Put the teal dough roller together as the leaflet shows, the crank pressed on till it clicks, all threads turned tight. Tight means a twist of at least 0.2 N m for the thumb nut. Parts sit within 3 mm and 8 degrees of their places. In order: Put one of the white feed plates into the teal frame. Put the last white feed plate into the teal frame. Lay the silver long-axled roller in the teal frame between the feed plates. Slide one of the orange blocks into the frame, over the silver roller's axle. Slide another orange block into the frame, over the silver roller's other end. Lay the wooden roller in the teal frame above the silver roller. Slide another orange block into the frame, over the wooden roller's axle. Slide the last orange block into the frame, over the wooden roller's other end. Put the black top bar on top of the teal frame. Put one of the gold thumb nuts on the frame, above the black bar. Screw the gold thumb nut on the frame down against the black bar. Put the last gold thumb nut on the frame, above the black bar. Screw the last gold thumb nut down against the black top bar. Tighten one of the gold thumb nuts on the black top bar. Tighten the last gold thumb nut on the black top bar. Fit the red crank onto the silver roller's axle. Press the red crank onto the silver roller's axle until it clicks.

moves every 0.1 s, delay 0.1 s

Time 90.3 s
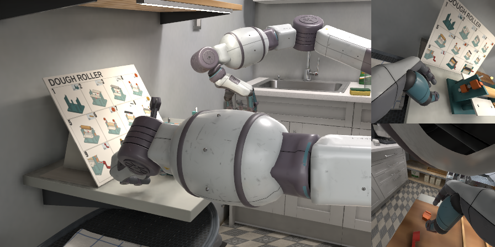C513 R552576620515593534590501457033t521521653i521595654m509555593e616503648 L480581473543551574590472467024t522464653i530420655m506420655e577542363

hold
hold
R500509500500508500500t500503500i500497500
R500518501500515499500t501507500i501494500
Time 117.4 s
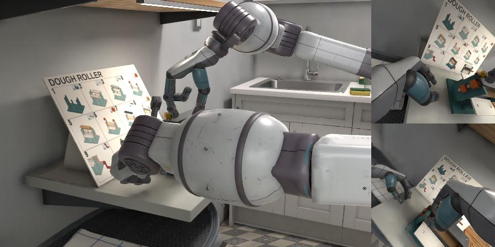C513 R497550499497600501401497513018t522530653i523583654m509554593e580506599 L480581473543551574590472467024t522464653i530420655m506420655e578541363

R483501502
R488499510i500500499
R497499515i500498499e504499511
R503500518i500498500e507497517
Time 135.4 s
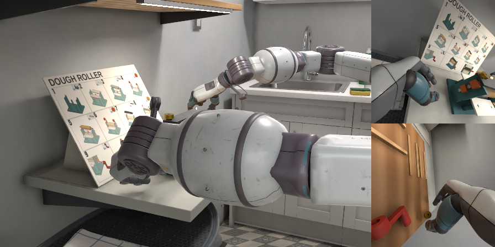C513 R514580651484572567402498478033t521521653i522595654m509554593e649530673 L480581473543551574590472467024t522464653i530420655m506420655e577542363

hold
hold
R500500500500500500500
R500500500
R499504503500499500500t500505500i500497500
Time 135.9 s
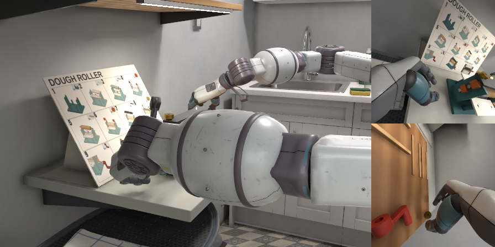C513 R514580651483571568403498478033t521521653i522595654m509554593e649530673 L480581473543551574590472467024t522464653i530420655m506420655e578542363

R497509510500498501500t500508500i500494500
R497512513499497501500t500511500i501491500
R497511511t500511500i501489500
R498508508500500500500t500510500i501489500
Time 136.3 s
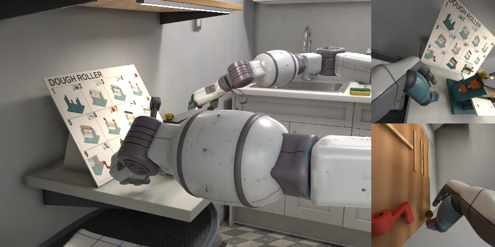C513 R513584654481571568403498475023t521528653i522590655m509554593e651532673 L480581473543551574590472467024t522464653i530420655m506420655e578542363

R498506505t500509500i501489500
R498505503t500500499i500499500
R499502502t501505499i501495499m500500498
Rt501510497i501490497m500499496
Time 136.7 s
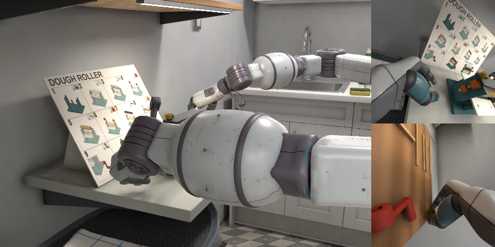C513 R512586657481571568403498475009t521537653i523579655m509554593e651534673 L480581473543551574590472467024t522464653i530420655m506420655e578542363

Rt501513497i502488497
Rt501513497i502488497m500500496
Rm500500496
Rm500500496
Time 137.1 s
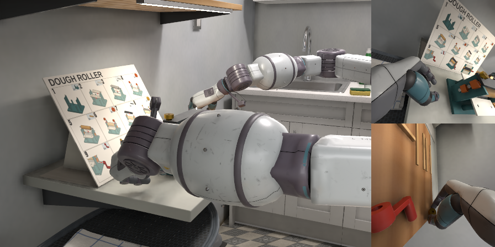C513 R512586657481571568403498475007t521538653i524578654m509554589e651534673 L480581473543551574590472467024t522464653i530420655m506420655e578542363

R501494498i502488496m500500496
R501483493e499490499
R502472483498501500500m500500496e495485497
R502466469495502499500e490482495
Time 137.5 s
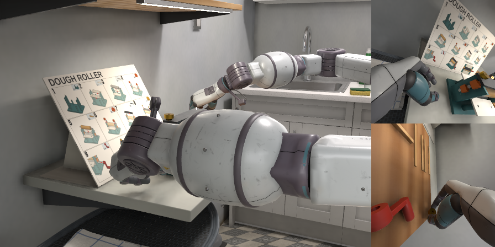C513 R512583656481571568403498475007t521538653i524577654m509554584e651532673 L480581473543551574590472467024t522464653i530420655m506420655e578542363

R503466458492504498500m500500497e485481493
R503470449490505497500m500501498e478483490
R502473443489505497500e475482488
R502474442488506497500m500502498
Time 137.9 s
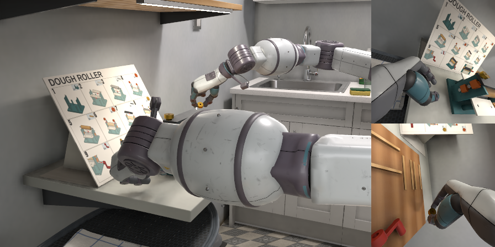C513 R513569639485578560402497480007t521538653i524577654m509554580e645525670 L480581473543551574590472467024t522464653i530420655m506420655e577542363

R502473442488506498500
R502475442489505498500e473485484
R501473443489505499500e473482482
R500471444489506499500e473483481
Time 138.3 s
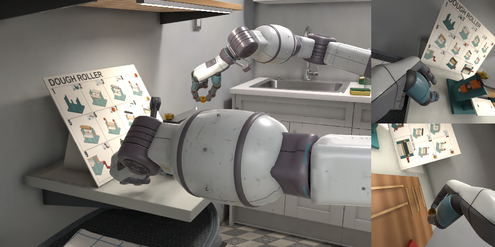C513 R515559613492588547401497488008t521538653i524577654m509556578e633518664 L480581473544551574590472467024t522464653i530420655m506420655e577541363

R498471445489506499500e472484479
R496471445489505499500t502513496e470485476
R494473444488505499500e471485475
R492477443488505500500e470488473
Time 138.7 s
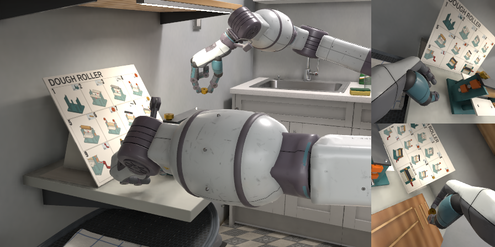C513 R514546588496595532400497497008t521538653i524577654m509556578e621511655 L480581473544551574590472467024t522464653i530420655m506420655e577541363

R490484441489505500500e469491471
R488490440489505501500e468495469
R487498442489505501500e470501471
R487505446489505501500e471507472
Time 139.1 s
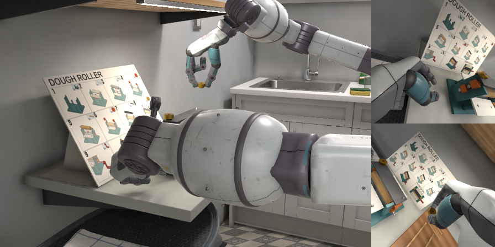C513 R510539561498599515400497506008t521539653i524578654m509556578e607506642 L480581473543551574590472467024t522464653i530420655m506420655e577541363

R490512458491504501500e479509480
R494517474494502501500
R497517488496501501500
R499514496
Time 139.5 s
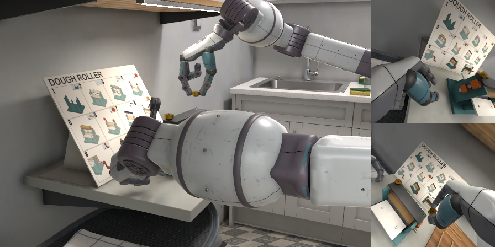C513 R506543542498600503401498512008t521539653i524578654m509556578e597510632 L480581473544551574590472467024t522464653i530420655m506420655e577542363

R500509499
R500504500
hold
Rt503512497i501488497
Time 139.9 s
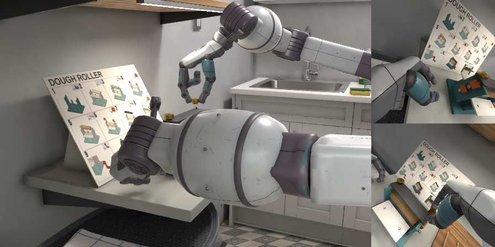C513 R505548541497600501401497512008t521539653i524578654m509556578e597513632 L480581473543551574590472467024t522464653i530420655m506420655e578541363

hold
R501500500499500501500
R504501499497501501500
R505502499496501501500
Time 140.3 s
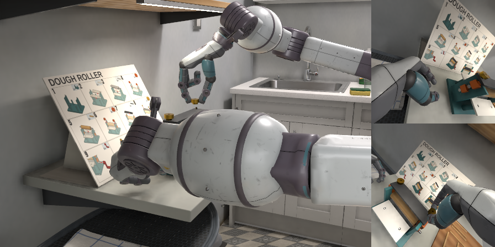C513 R505548541497600500401497512008t522539653i523578655m509556578e597513633 L480581473543551574590472467024t522464653i530420655m506420655e578541363

R502503500
R500503500
R500503499
R500504499
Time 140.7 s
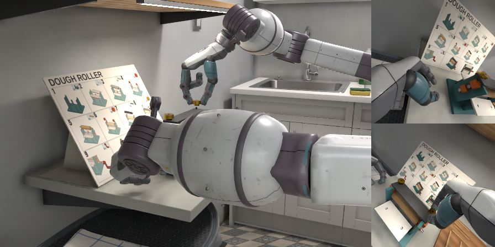C513 R507549541496600497401496513008t523539653i523578655m509556578e598515635 L480581473543551574590472467024t522464653i530420655m506420655e578541363

R500503500
R500502501
hold
R500501500
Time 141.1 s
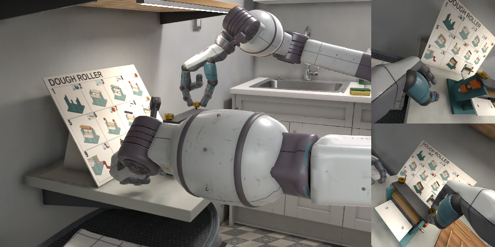C513 R507550540496600497401496513008t523539653i523578655m509556578e598516635 L480581473543551574590472467024t522464653i530420655m506420655e578541363

hold
hold
Rt500507498i501493498
R500500500t500501500i500499500
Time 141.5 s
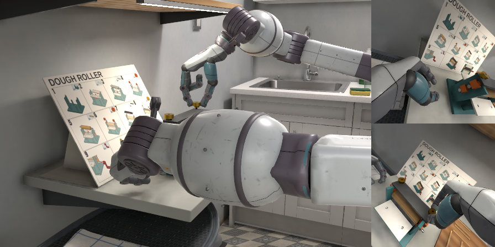C513 R507550540496600497401496513008t523539653i523578655m509556578e598516635 L480581473543551574590472467024t522464653i530420655m506420655e578541363

Rt500499500i500501500
hold
Rt500499500i500501500
Rt500499500
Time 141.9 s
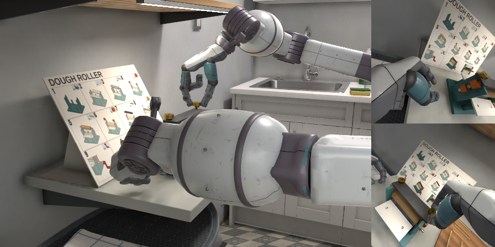C513 R507550540496600497401496513010t522537653i523580655m509556578e597516635 L480581473543551574590472467024t522464653i530420655m506420655e578541363

Rt500496500i499504500
Rt500493500i499506500m500499506
Rm500499507
Rm500500507
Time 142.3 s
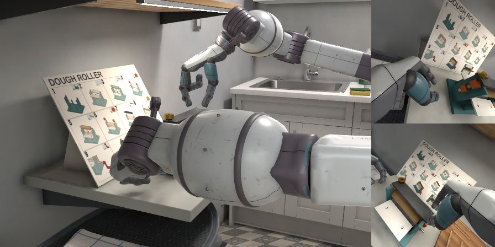C513 R507550540496600497401496513016t522533653i523583655m509556579e598516635 L480581473543551574590472467024t522464653i530420655m506420655e578541363

Rt499499500m499500507
Rm499500503
Rm500500503
Rm500500503
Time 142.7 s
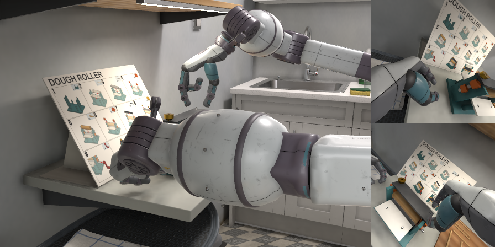C513 R507550540496600497401496513020t522530653i522586655m508555588e598516635 L480581473543551574590472467024t522464653i530420655m506420655e578541363

hold
hold
Rm500500502
hold
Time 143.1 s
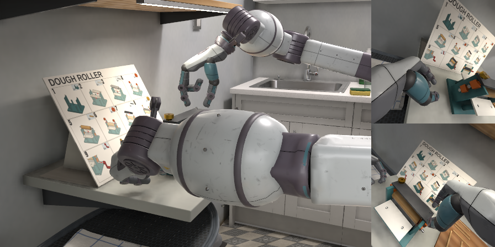C513 R507550540496600497401496513020t521530653i522586655m509555591e598516635 L480581473543551574590472467024t522464653i530420655m506420655e578541363

hold
hold
hold
hold
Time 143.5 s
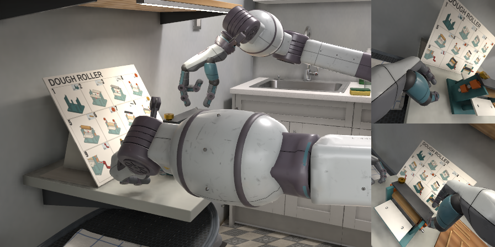C513 R507550540496600497401496513020t521530653i522586655m509555592e598516635 L480581473543551574590472467024t522464653i530420655m506420655e578541363

hold
hold
hold
hold
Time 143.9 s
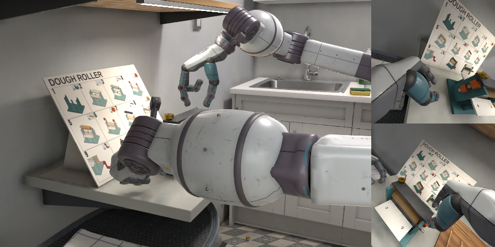C513 R507550540496600497401496513020t521530653i522586655m509555592e598516635 L480581473543551574590472467024t522464653i530420655m506420655e578541363

hold
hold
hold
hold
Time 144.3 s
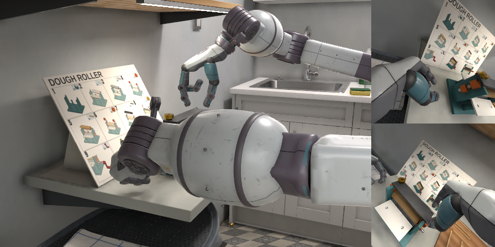C513 R507550540496600497401496513020t521530653i522586655m509555592e598516635 L480581473543551574590472467024t522464653i530420655m506420655e578541363

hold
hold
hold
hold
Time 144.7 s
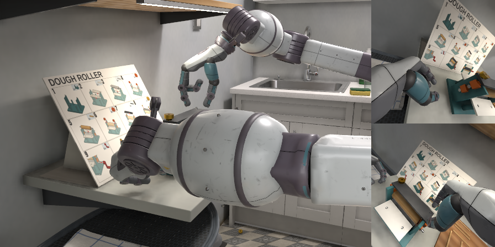C513 R507550540496600497401496513020t521530653i522586655m509555592e598516635 L480581473543551574590472467024t522464653i530420655m506420655e578541363

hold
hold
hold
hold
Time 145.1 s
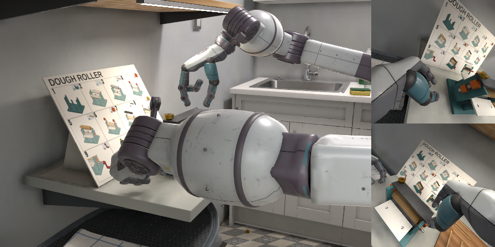C513 R507550540496600497401496513020t521530653i522586655m509555592e598516635 L480581473543551574590472467024t522464653i530420655m506420655e578541363

R501490501t500498500i500502500 L507494495
R505480504t500494500i499505500e505486501 L515486490
R519478513501502500500t500491500i499509500 L523478485
R534482523502504500500 L529472484500501501500
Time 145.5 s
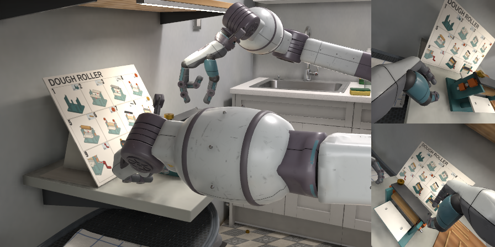C513 R507546541496600497401497513023t521528653i522588655m509555592e598513635 L482578471543551574590472467024t522464653i530420655m506420655e581540361

R545489534502505499500e532492530 L532467488500504502500
R549494540502505499500e538493533 L534465494500506503500
R548498545502506499500e543498536 L534464499499507504500
R545502549502506498500e546503536 L534463503499509504500
